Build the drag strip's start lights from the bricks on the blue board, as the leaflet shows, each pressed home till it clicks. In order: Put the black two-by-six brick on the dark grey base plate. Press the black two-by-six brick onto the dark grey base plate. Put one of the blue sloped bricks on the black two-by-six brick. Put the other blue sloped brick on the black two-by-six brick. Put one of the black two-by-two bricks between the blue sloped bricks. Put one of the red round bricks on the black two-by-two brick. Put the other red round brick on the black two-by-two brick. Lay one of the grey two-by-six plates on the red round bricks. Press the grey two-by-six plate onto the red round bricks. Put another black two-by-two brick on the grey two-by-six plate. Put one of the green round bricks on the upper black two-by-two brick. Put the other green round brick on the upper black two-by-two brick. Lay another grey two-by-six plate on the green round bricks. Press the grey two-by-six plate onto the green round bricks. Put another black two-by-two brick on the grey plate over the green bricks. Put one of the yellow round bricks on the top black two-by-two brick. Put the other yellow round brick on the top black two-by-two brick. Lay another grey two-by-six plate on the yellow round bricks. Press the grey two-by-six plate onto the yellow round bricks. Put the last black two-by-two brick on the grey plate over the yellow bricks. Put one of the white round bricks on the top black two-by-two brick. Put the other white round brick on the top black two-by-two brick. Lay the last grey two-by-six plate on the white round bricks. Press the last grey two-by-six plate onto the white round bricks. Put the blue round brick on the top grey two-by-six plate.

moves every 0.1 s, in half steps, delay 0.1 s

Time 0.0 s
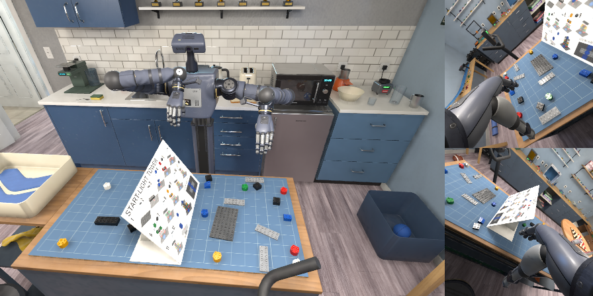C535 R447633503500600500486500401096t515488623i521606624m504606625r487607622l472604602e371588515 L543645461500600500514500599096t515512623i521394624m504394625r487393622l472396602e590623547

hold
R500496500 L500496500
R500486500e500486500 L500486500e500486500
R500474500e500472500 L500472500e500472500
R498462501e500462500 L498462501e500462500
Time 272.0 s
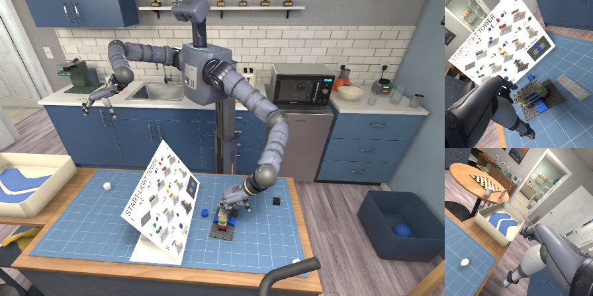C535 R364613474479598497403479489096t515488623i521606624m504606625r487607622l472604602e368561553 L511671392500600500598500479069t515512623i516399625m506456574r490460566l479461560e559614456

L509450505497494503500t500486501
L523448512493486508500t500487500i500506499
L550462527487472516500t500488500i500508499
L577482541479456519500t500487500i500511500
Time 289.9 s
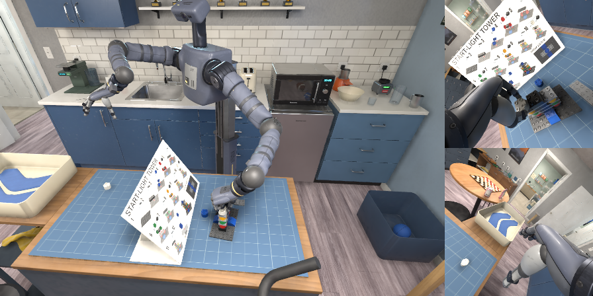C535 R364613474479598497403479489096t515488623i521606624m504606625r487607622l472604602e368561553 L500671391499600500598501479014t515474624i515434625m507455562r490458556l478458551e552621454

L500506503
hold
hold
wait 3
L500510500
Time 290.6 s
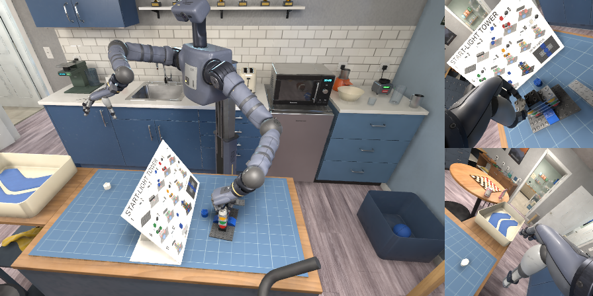C535 R364613474479598497403478489096t515488623i521606624m504606625r487607622l472604602e368561553 L501672391500600500598500479014t515474624i515434625m507455562r490458556l478458551e552622455

L500518500
L500524500
L500526497502500499500
L500526497
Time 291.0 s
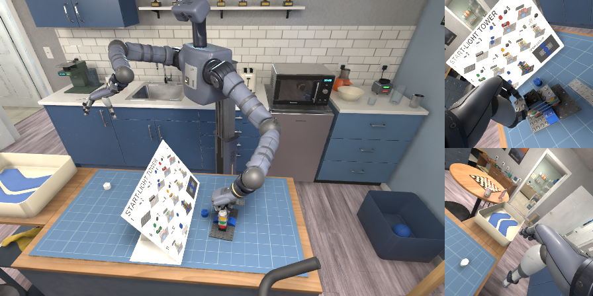C535 R364613475479598497403478489096t515488623i521606624m504606625r487607622l472604602e368561553 L501673391499600499598501479014t515474624i515434625m507455562r490458556l478458551e552622455

hold
L500516500
L501506502t503471490i505528489
L501506502t501490498i501510498
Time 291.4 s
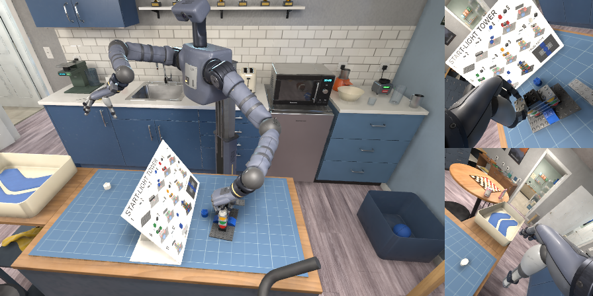C535 R364613475479598497403478489096t515488623i521606624m504606625r487607622l472604602e368561553 L501673391500600499598500479014t515474624i515434625m507455562r490458556l478458551e552622454

Lt500501500i501500500
Lt500502500i501498500
L500506500t501503500i501497500
Lt500503500i500496500
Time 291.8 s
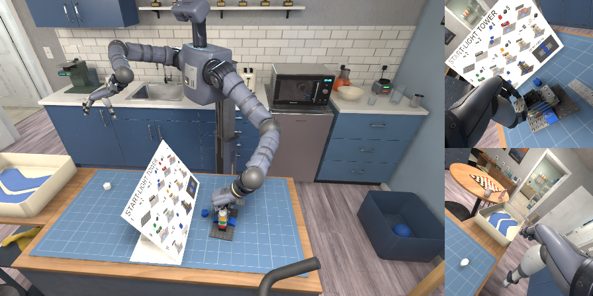C535 R364613475479598497403479489096t515488623i521606624m504606625r487607622l472604602e368561553 L501673391500600500598500479017t515476624i515432625m507455562r490458556l478458551e552622455

Lt501507500i500493500m500501505r500500503l501502503
Lt500505500i500495500m500502507r500501504l500501503
Lt500503500i500497500m500502508r500502507l500501504
Lm499500506r500501504l500501502
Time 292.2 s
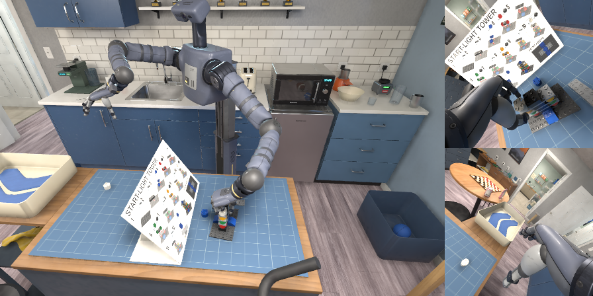C535 R364613474479598498403478489096t515488623i521606624m504606625r487607622l472604602e368561553 L501674391500600500598500479025t515482624i516426625m507457567r490458558l478459553e552622455

Lt500499500m499499505r500500504l501502504
Lr500500502
Lr500500502l501501503
Lr500500502
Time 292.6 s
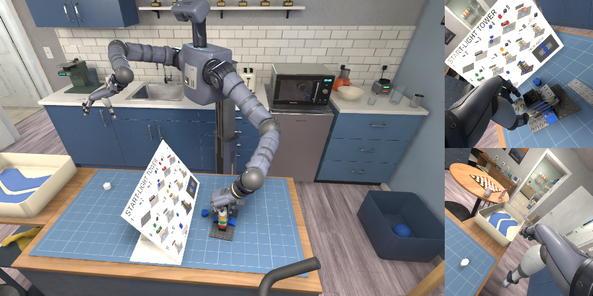C535 R364613474479598497403478489096t515488623i521606624m504606625r487607622l472604602e368561553 L501674391500600500598500479026t515482624i516425625m506457574r490459564l479461557e552622455

Lr500500502l500500502
L498496501t500503500i500497500r500501501
L500482500
L500464500e512482498
L501442502500498500500
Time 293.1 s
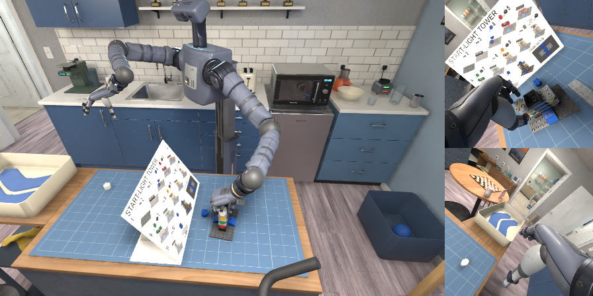C535 R364613474479598497403479489096t515488623i521606624m504606625r487607622l472604602e368561553 L501672391500600500598500479028t515483624i516423625m506456574r490460566l478461560e552622455

L500424503500494500500
L495408507500480500500
L490400513500464500500
L485404520500444500500
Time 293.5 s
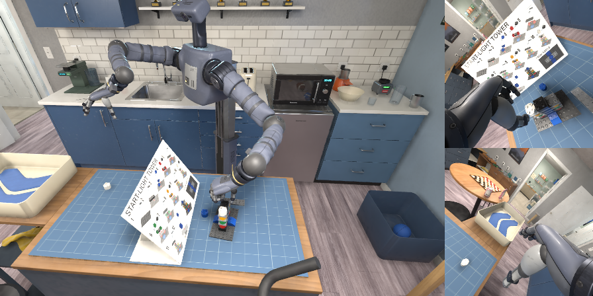C535 R364613474479598498403479489096t515488623i521606624m504606625r487607622l472604602e368561553 L500657391500600500599500486030t515484624i515422625m506456574r490460566l478461560e556618455

L480410524500428500500
L479414525500420500500
L479418525501420502500
L482434519501434502500
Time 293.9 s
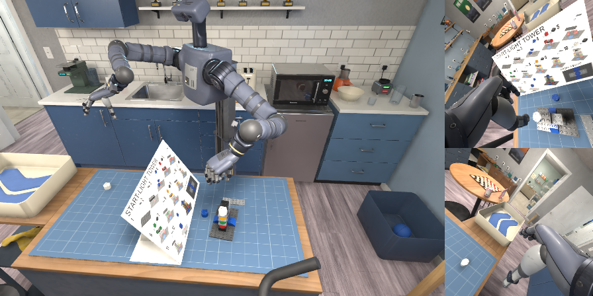C535 R364613475479598498403479489096t515488623i521606624m504606625r487607622l472604602e368561553 L497637396500600499594500535030t515484624i515422625m506456574r490460566l478461560e560620462

L486454514501454502500
L492474506501476502500
L498492501502492499500
hold
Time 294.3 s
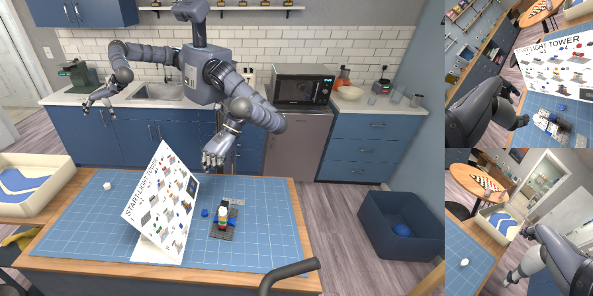C535 R364613475479598497403479489096t515488623i521606624m504606625r487607622l472604602e368561553 L494626399500600499576501566030t515484624i515422625m506456574r490460566l478461560e561619462

hold
hold
B500500494
B500500483
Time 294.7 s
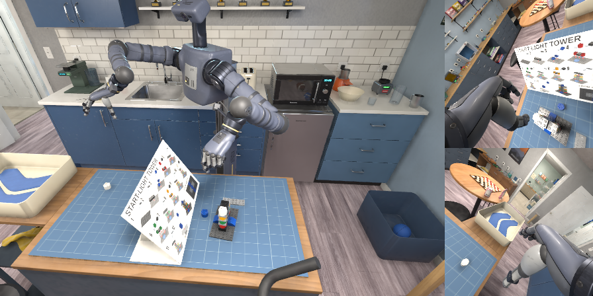C535 R364613474479598497403478489096t515488623i521606624m504606625r487607622l472604602e368561553 L494626399500600500575500566030t515484624i515422625m506456574r490460566l478461560e561618462

B500500469
R495500504 L494498502 B500500457
B500500447
B500500439
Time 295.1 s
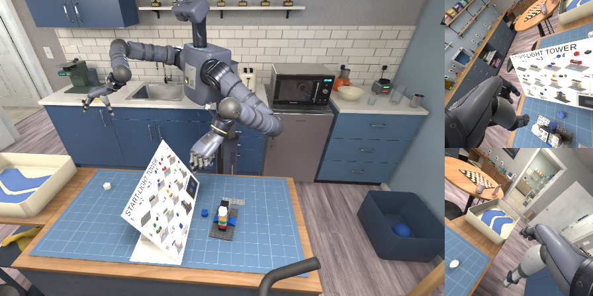C535 R357613484478598499402478497096t515488623i521606624m504606625r487607622l472604602e368561562 L481626399500600500580500560030t515484624i515422625m506456574r490460566l478461560e552618456

B500500433
R500500503 L498500501 B500500428
B500500424
B500500423
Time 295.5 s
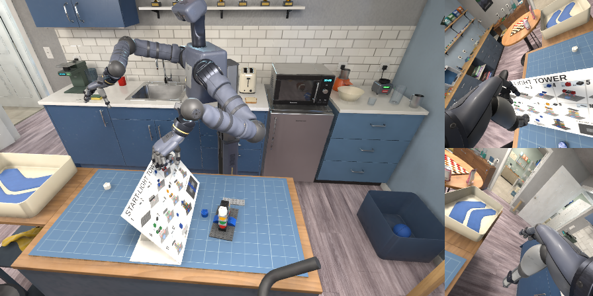C535 R344613511479598504404478516096t515488623i521606624m504606625r487607622l472604602e370561585 L448626403500600500591500542030t515484624i515422625m506456574r490460566l478461560e530618444

B500500424
B500500427
B500500432
B500500440
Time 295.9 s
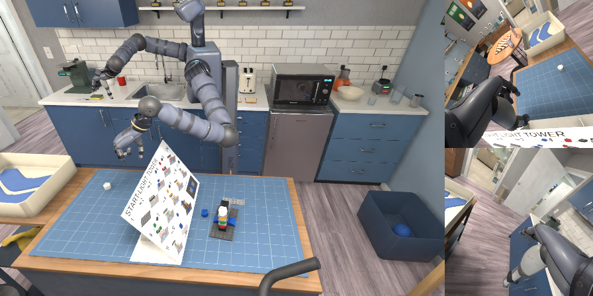C535 R336613544480598508410479538096t515488623i521606624m504606625r487607622l472604602e378561611 L412626415500600500598500521030t515484624i515422625m506456574r490460566l478461560e502618436

L504500499 B500500449
R503498497 B500500459
B500500470
R502500496 B500500482
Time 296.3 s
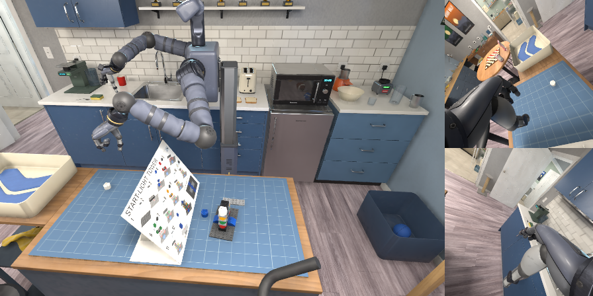C535 R336613568482598511417479552096t515488623i521606624m504606625r487607622l472604602e388561627 L390626428500600500600500505030t515484624i515422625m506456574r490460566l478461560e482618435

L503500497
R499500496
R500498497
L502500499
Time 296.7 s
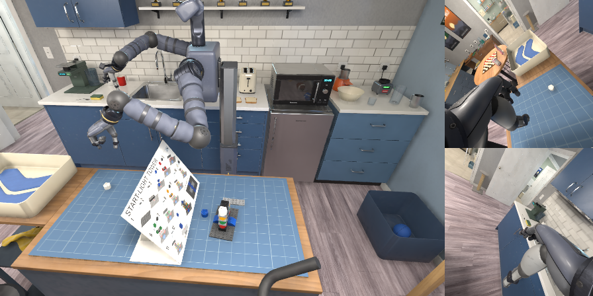C535 R336613572482598512419479554096t515488623i521606624m504606625r487607622l472604602e390561629 L386626431500600500600500501030t515484624i515422625m506456574r490460566l478461560e478618435

hold
hold
hold
hold
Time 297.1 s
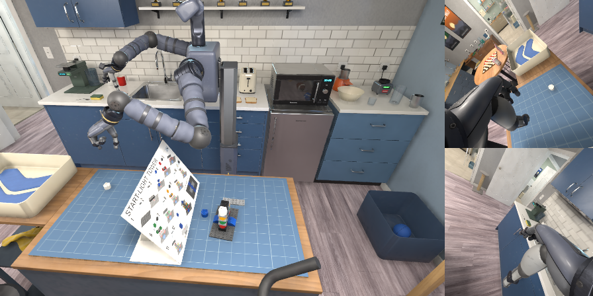C535 R336613572482598512419479554096t515488623i521606624m504606625r487607622l472604602e390561629 L387626431500600500600500502030t515484624i515422625m506456574r490460566l478461560e478619435

hold
L483518508489518499500
L465538518476540499500
L450558527464560503500
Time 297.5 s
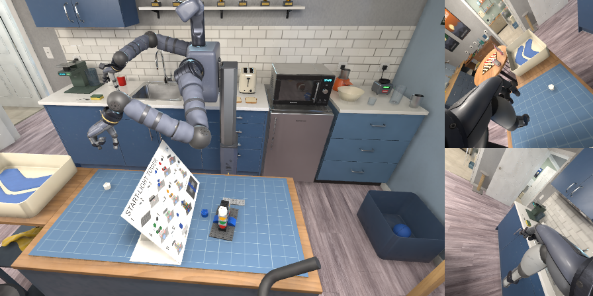C535 R336613572482598512419478554096t515488623i521606624m504606625r487607622l472604602e390561629 L385627431500600497600500496030t515484624i515422625m506456574r490460566l478461560e478618435

L440572533458574508500
L434576536462582513500
L434574536471584515500
L438568535488580510500
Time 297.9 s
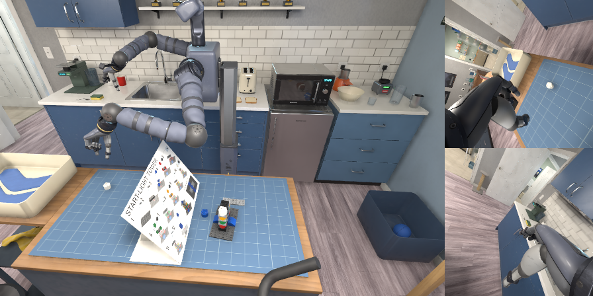C535 R336613572482598512419478554096t515488623i521606624m504606625r487607622l472604602e390561629 L372642437487595472585496448030t515484624i515422625m506456574r490460566l478461560e474615432

L440560533500576503500
L447544527506562498500
L461528519507544492500
L470518514507532489500
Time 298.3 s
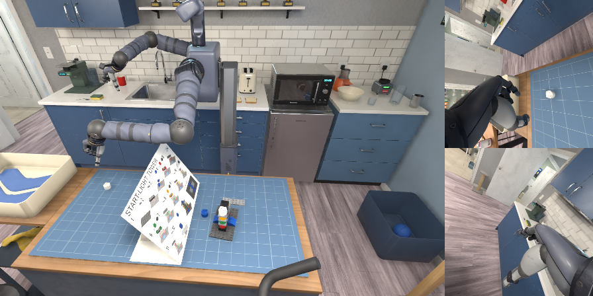C535 R336613572482598512419478554096t515488623i521606624m504606625r487607622l472604602e390561629 L359655444471593480546495411030t515484624i515422625m506456574r490460566l478461560e460608428

L474514513508530488500
L474516516508530488500
L471524518506534485500
L466532522505540478500
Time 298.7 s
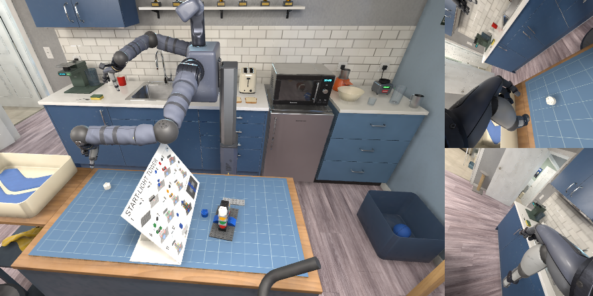C535 R336613572482598512419478554096t515488623i521606624m504606625r487607622l472604602e390561629 L354659447476597492523497403030t515484624i515422625m506456574r490460566l478461560e445610431

L462538526504544473500
L470540527503542475500
L488546520501532479500
L512558508499520486500
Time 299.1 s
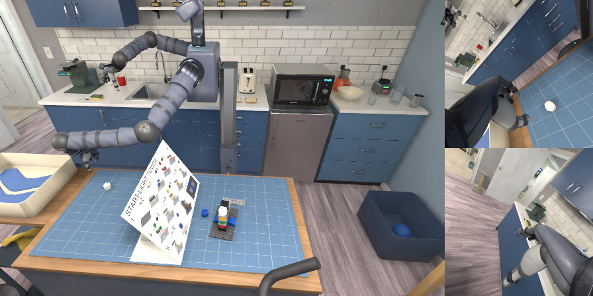C535 R336613572482598512419478554096t515488623i521606624m504606625r487607622l472604602e390561629 L347667453492600501492500400030t515484624i515422625m506456574r490460566l478461560e421617444

L536572500498506491500
L541576493499498496500
L529566492499496498500
L513548497
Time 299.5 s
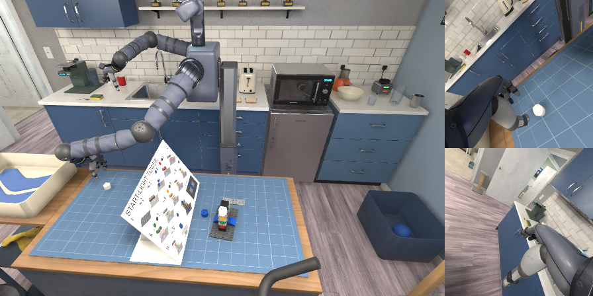C535 R336613572482598512419478554096t515488623i521606624m504606625r487607622l472604602e390561629 L353682453500600500484500401030t515484624i515422625m506456574r490460566l478461560e419621448

hold
L500504503
hold
hold
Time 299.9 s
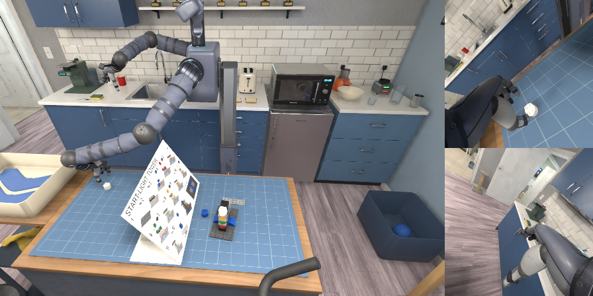C535 R336613572482598512419479554096t515488623i521606624m504606625r487607622l472604602e390561629 L354688453500600500485500401030t515484624i515422625m506456574r490460566l478461560e420623449

hold
hold
L499500498
hold
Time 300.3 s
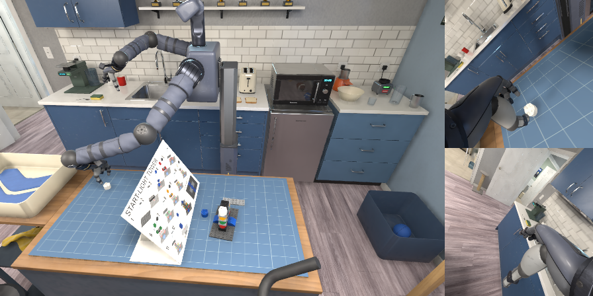C535 R336613572482598512419478554096t515488623i521606624m504606625r487607622l472604602e390561629 L355688453500600500485500401030t515484624i515422625m506456574r490460566l478461560e420623449

hold
hold
hold
hold
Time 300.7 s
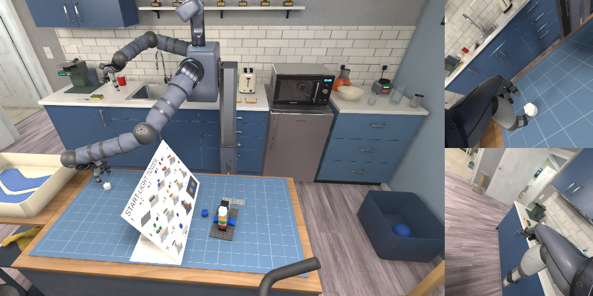C535 R336613572482598512419479554096t515488623i521606624m504606625r487607622l472604602e390561629 L355688453500600500485500401030t515484624i515422625m506456574r490460566l478461560e420623449

hold
hold
L501512494500498500500
L500524487
L500530490
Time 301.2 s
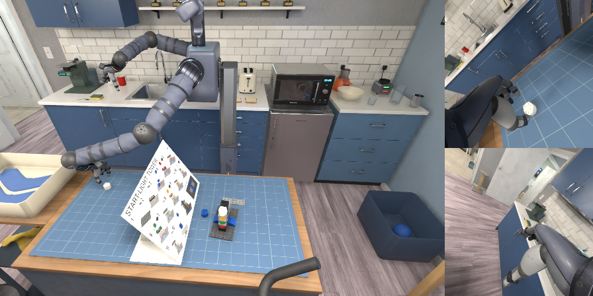C535 R336613572482598512419478554096t515488623i521606624m504606625r487607622l472604602e390561629 L355690452500600500486500401030t515484624i515422625m506456574r490460566l478461560e419623449

L500530497t500496500i500504500
L500530500t500491499i500508499m500500499r500500499l500500499
L500528500t500497500i500502500m501500500r500499500l501500500
L501518502t500497500i500504500
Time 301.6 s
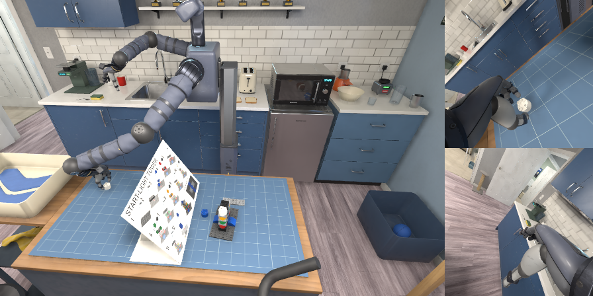C535 R336613572482598512419478554096t515488623i521606624m504606625r487607622l472604602e390561629 L355697451500600500486500401022t515479624i516427625m506457573r490460566l478461559e416624453

Lt500498501i500503501m500500501r500500501
hold
Lt500497500i500504500
Lt500496500i500506500
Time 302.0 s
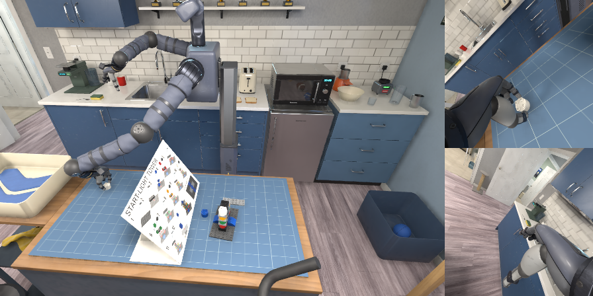C535 R336613572482598512419478554096t515488623i521606624m504606625r487607622l472604602e390561629 L355698451500600500486500401018t515477624i516430626m506457574r490460566l479461560e415624454

Lt500495500
Lt500494499i500507498r500500499
Lt502479494i503521493m500500497r500500497l500500498
Lt503466486i505533485l500500497
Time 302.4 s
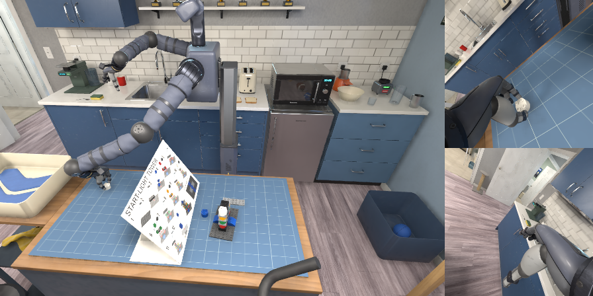C535 R336613572482598512419479554096t515488623i521606624m504606625r487607622l472604602e390561629 L355698451500600500486500401015t515475625i515433626m506457574r490460566l479461560e415624454

Lt504462484i506536483m500500497r500500497
Lt504462484i506537482m500500497r500500497l501500497
Lm500500497r500500497
Lm500500497r500500497l501499498
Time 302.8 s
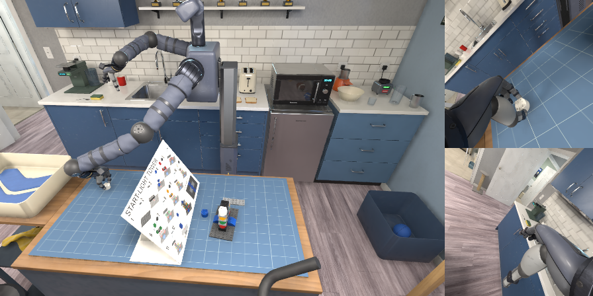C535 R336613572482598512419479554096t515488623i521606624m504606625r487607622l472604602e390561629 L355698451500600500486500401013t515473624i515434625m506456570r490460562l479461556e415624454

Lm500500497r500500497l500500498
L500498500
L500490500m500500497r500499497l500500498
L500482500
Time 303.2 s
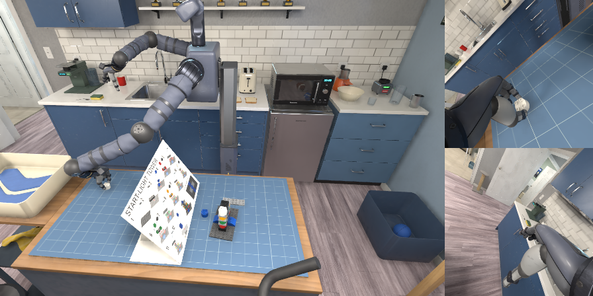C535 R336613572482598512419479554096t515488623i521606624m504606625r487607622l472604602e390561629 L355698451500600500486500401013t515473624i515434625m506456567r490460559l479461554e415624454

L500474500t505462483m500500497
L500470500m500499498r499499499l500499499
L500480500
L500492500
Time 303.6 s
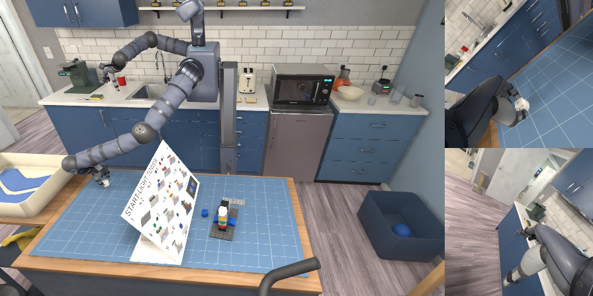C535 R336613572482598512419478554096t515488623i521606624m504606625r487607622l472604602e390561629 L354692451500600500486500401013t515473624i515433625m506456563r490459557l479460552e417623452

Lr500499499l500499499
hold
hold
Le501490492
Le501484489
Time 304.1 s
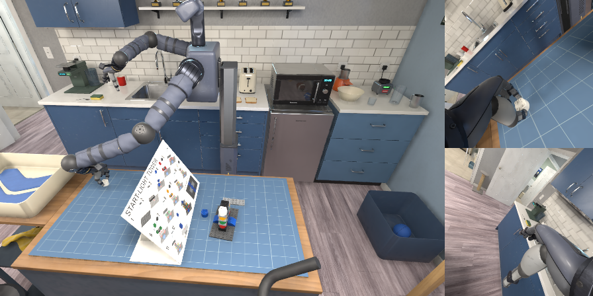C535 R336613572482598512419479554096t515488623i521606624m504606625r487607622l472604602e390561629 L354692451500600500486500401013t515473624i515433625m506456563r490458556l478459551e417623451

Le501480489
hold
Le499486493
hold
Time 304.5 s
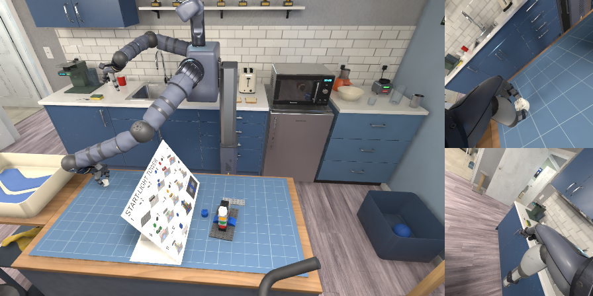C535 R336613572482598512419478554096t515488623i521606624m504606625r487607622l472604602e390561629 L354692451500600500486500401013t515473624i515433625m506456563r490458556l478459551e417620449

hold
hold
L501472502
L500440500500498500500
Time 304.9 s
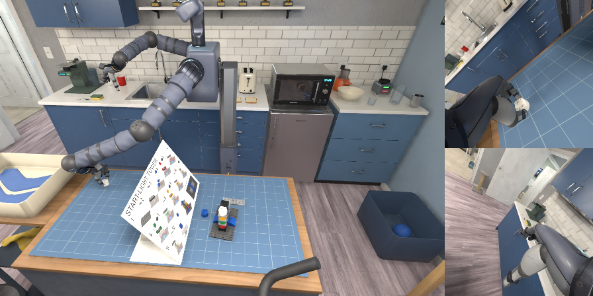C535 R336613572482598512419479554096t515488623i521606624m504606625r487607622l472604602e390561629 L354692451500600500486500401013t515473624i515433625m506456563r490458556l478459551e417619448

L500410500501496502500
L498394504501496502500
L495386507500492500500e516454466
L489386509502486499500
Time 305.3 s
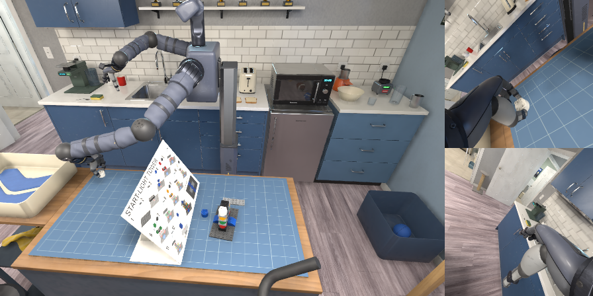C535 R336613572482598512419479554096t515488623i521606624m504606625r487607622l472604602e390561629 L354675451499600500488500401013t515473624i515433625m506455563r490458556l478459551e422613441

L480390516502478499500
L473396524500472500500
L469396528500464500500
L467396532502460499500
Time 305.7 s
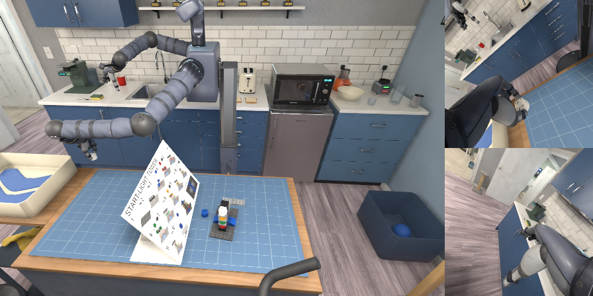C535 R336613572482598512419479554096t515488623i521606624m504606625r487607622l472604602e390561629 L350651455500600500503500400013t515473624i515433625m506455563r490458556l478459551e425604437

L465394533502460499500
L465394533500460500500e486468498
L465398533500460500500
L467404529501462502500
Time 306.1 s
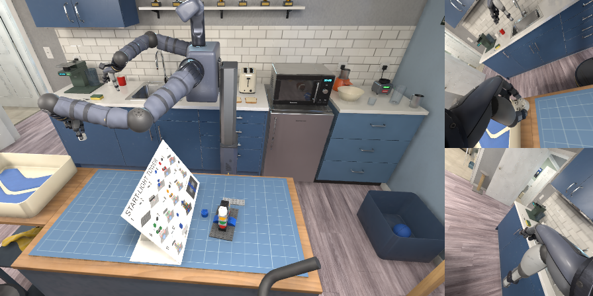C535 R336613572482598512419478554096t515488623i521606624m504606625r487607622l472604602e390561629 L343628462500600500532500405013t515473624i515433625m506455563r490458556l478459551e423598436

L473422524501470502500
L483442517500478500500
L490470510502488499500
hold
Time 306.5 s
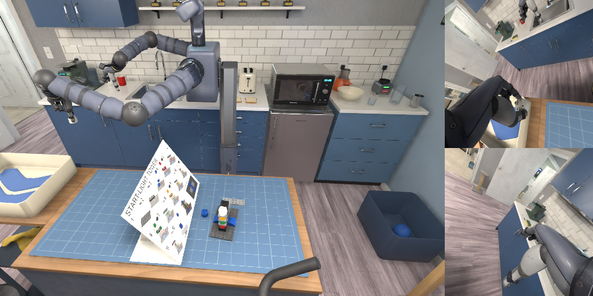C535 R336613572482598512419478554096t515488623i521606624m504606625r487607622l472604602e390561629 L337611467500600500553500415013t515473624i515433625m506455563r490458556l478459551e418594437

hold
hold
hold
B499500501
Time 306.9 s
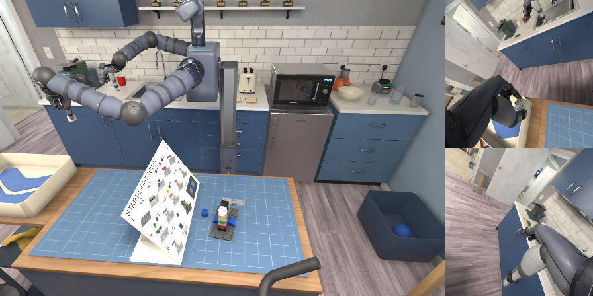C535 R336613572482598512419478554096t515488623i521606624m504606625r487607622l472604602e390561629 L336610467500600501555501416013t515473624i515433625m506455563r490458556l478459551e418594438

Lt503463483r500499500l500499500 B495500507
B486500519
L506498498 B476499533
R512494493 B466499546
